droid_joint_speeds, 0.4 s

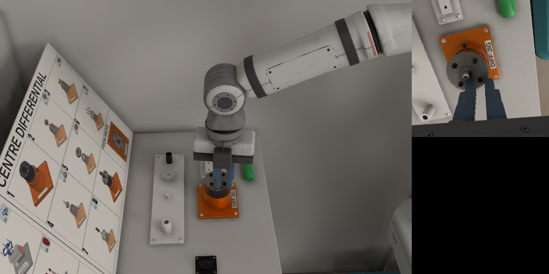R joints 2 18 97 0 65 95, 570 -15 81, 0 0 -100, -99 12 0, 11. Torso joints 250. Base. Camera 595 675 794, 1 -76 -65, -100 0 -2

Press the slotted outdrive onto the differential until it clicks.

[0.04, 0.00, -0.18, 0.00, 0.18, -0.29, 0.75, 0.000, 0.000, 0.000, 0.000]
